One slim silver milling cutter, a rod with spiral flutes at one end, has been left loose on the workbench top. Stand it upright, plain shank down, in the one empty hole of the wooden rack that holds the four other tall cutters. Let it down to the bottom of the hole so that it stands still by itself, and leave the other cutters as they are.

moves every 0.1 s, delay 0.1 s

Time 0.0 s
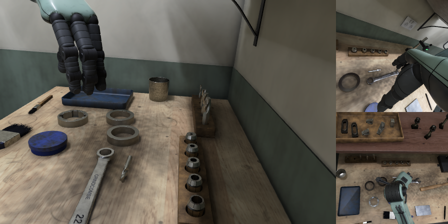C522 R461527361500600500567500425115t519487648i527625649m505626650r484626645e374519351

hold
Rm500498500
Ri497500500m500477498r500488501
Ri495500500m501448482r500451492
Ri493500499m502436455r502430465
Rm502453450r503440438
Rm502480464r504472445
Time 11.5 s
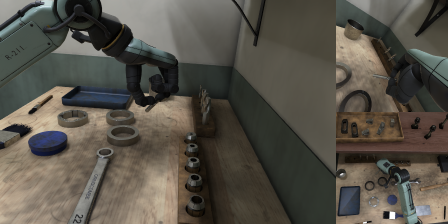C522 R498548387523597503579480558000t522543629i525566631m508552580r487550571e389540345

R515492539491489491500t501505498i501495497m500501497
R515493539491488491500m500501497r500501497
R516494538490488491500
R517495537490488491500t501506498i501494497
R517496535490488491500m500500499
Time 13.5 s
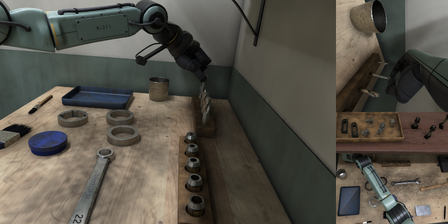C522 R533545435574566486515504599000t523543629i525566631m508554576r487552568e413507373

R500501500m500499503r500499502
R502504500500501503500r500499503
R502507500501501505500m500499503r500499503
R502506500501501505500t500503498i501496498
R501506500501500504500
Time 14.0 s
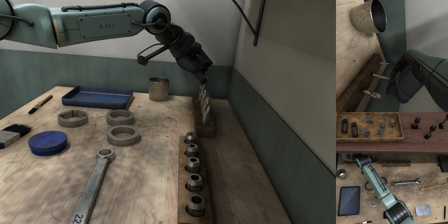C522 R533548435570570486516504599000t522543629i525566631m508553579r487551571e415505374

R502503501
R502503501t500503499
Ri500497498m500500501
Rr500500501
hold
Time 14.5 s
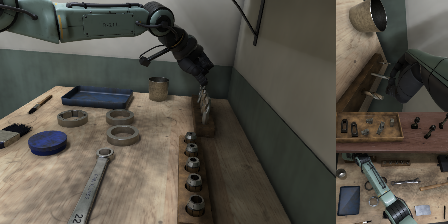C522 R534549436569572486516504599000t522543629i525566631m508553580r487550571e417500375

hold
R500500500500500499500
R500499500500498496500
R500499500500497495500
R500499500
R501500501
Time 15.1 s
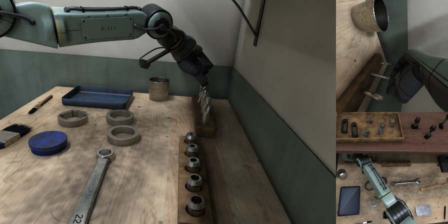C522 R534549436572568488514503599000t522543629i525566631m508553580r487550572e416503374

R502501501500500499500
R503502501
R502503501
R501501501501500499500
R497502499502500496500
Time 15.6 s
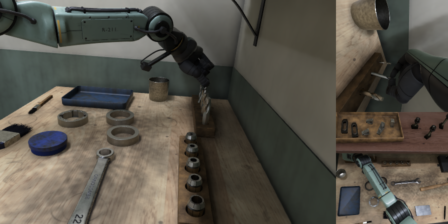C522 R536550437573567488513503599000t522543629i525566631m508553580r487550572e417501374

R494502498502500493500
R493503498502500491500t501503499i501496498
R493503498502500490500t501504498m500500499r500500499
R493504498502500491500i501495497m500501498r500500498
R494505499502500491500t502505498i501494497m500501497r500501497
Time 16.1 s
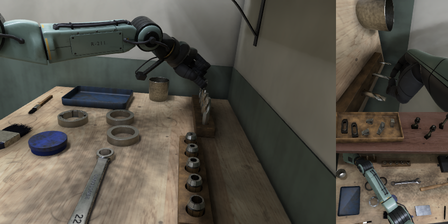C522 R533550436582557491513497599000t522543629i525566631m508553580r487550571e408516371

R496506499501500494500t502506497i501493496m500501497
R498507499r500501498
R500499500500500500500
Rm500500499
hold
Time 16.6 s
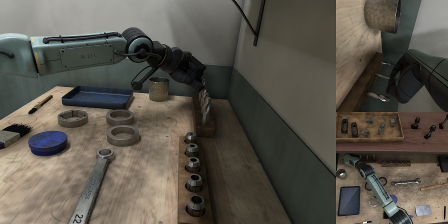C522 R532551436585551492513494599000t522543629i525566631m508554577r487552568e406519370

hold
hold
hold
R499498500t501504498i501495497
R499496500499500501500t500502499i500497498m500500501r500500501
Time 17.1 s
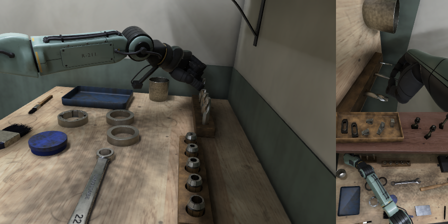C522 R532550436585551492513494599000t523543629i525566631m508554576r487552568e406519370

R500495500498499504500m500499503r500499502
R501493499497499506500r500499503
R501494499496499508500i501497498m500499503r500499502
R501495500495499508500
R501497500496500507500t501503499i501496498
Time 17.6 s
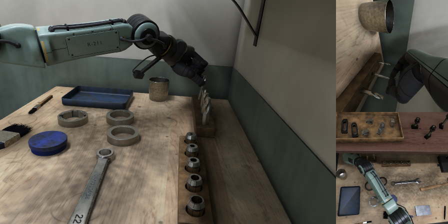C522 R532548435579560489512502599000t522543629i525565631m508553580r487551571e410513372

R500498500498500505500t500503499i500497498
R500499499499500503500r500500501
Rm500500501
hold
hold
R499503501
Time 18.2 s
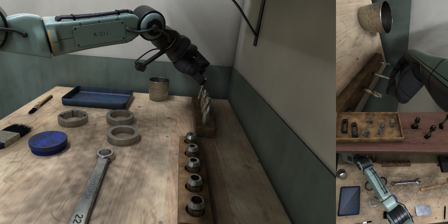C522 R532548435576563488512505599000t522543629i525566631m508553581r487550572e412510372

R499506501
R500506501
R501505500
R502503501
R502502501
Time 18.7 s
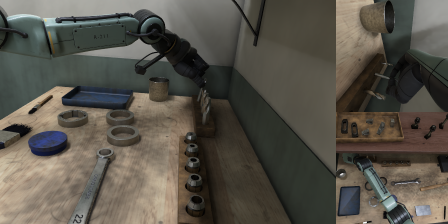C522 R532550435576563488512505599000t522543629i525566631m508553581r487551572e412510373

R503501502
R503502501
R503501501
R503501501
hold
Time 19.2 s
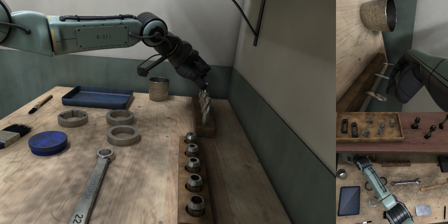C522 R534552436576563488512505599000t522543629i525566631m508553581r487551572e414507373

hold
R499500500
hold
R500500500
R501501500
R502501500500500499500
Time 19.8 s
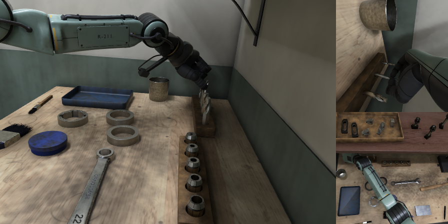C522 R535552436576563488512505599000t522543629i525566631m508553581r487551572e414505374

R500502499501500496500
R496502498502500493500
R493502498502500491500i501496498
R493501498502500490500i501497498
R493503498503500490500
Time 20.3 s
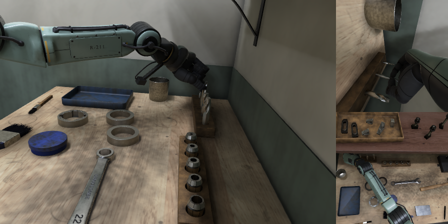C522 R534553436583555489512501599000t522543629i525566631m508553581r487551572e410512372

R494504498503500490500
R496505498502500492500
R498505499
R499505500
R500505500
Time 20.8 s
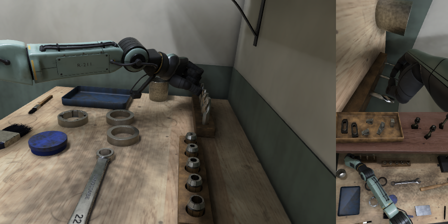C522 R532555435589545491512496599000t522543629i525566631m508553581r487551572e404521369

R500504500
R500503500
hold
R500501500
hold
hold
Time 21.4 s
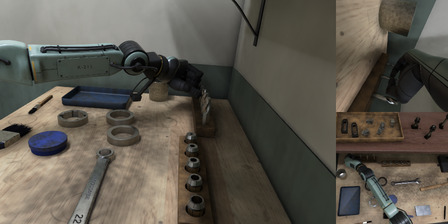C522 R532556435589545491512496599000t522543629i525566631m508553581r487551572e404521370

Rt501502499i500498499
Rt500501500i500499500
Rt500499500i500501500
hold
Rt500498500i500501500
Rt500498500i500502500
Rt500497500i499506500m500500504r500499504
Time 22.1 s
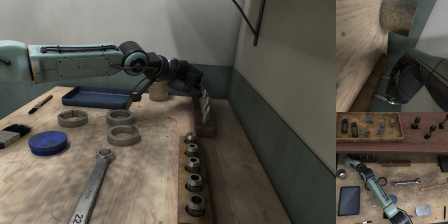C522 R532557435589545491512496599000t522541629i525567631m508553581r487551572e404521369

Rt500498500m500500506r500498505
Rt501500500m500500507r500499506
Rt500501500r500499504
hold
Rm500500502r500500502
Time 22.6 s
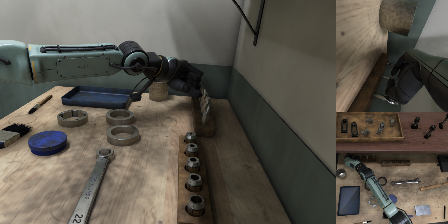C522 R532557435589545491512496599003t522540629i524573631m508552588r487549578e404521370

Rr500500501
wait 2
R497498500t500498500i499502500
R493496500t500494500i499505500
R487494501t500491500i499508499
R483490502t500489501i499510500
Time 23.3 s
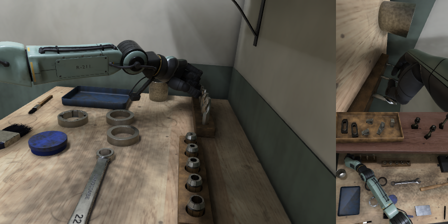C522 R530555435589545491512496599008t522537629i523576631m508552590r487548580e401524369

R478487502t500489501i499511500
R474484503t499489503i498511503
R471481503t499491504i498509504
R470479503i499505504
R472480503
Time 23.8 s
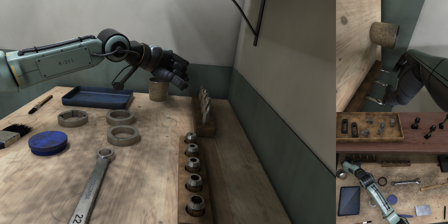C522 R518548437589545492512496599031t521522632i521591633m508552590r487548580e392532367

R476482503t499500501
R482486502
R488490502t500501500
R494495501t501500500
hold
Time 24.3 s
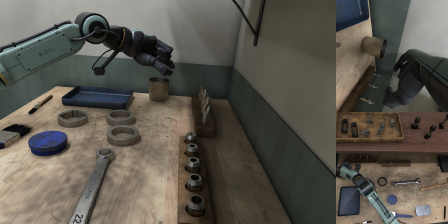C522 R505539438589545492512496599033t520520634i521593635m508552590r487548580e385537366

R500500500
hold
hold
hold
hold
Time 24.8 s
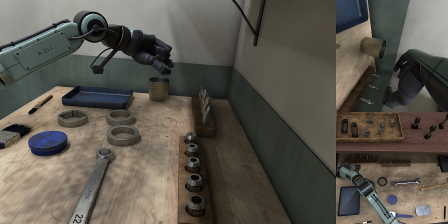C522 R505539438589545491512496599034t521520634i521593635m508552590r487548580e385537366

hold
hold
hold
hold
hold
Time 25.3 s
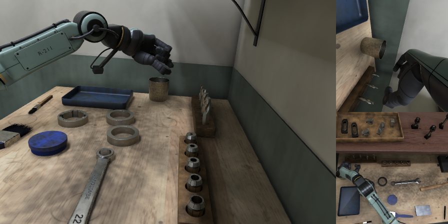C522 R505539438589545491512496599034t521520634i521593635m508552590r487548580e385537366

done
